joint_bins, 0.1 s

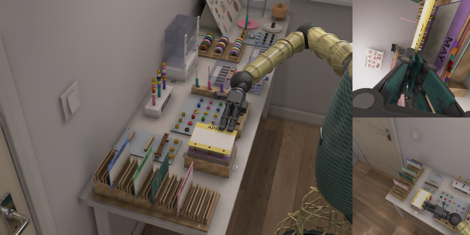R joints 47 70 115 136 -48 -24 26, 501 -64 129, 9 97 -21, -2 -21 -98, 2. Torso joints 561. Base. Camera 425 1062 1091, 17 -75 -64, -97 -23 1

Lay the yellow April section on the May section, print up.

126 128 128 127 129 128 125 0 128 128 128 128
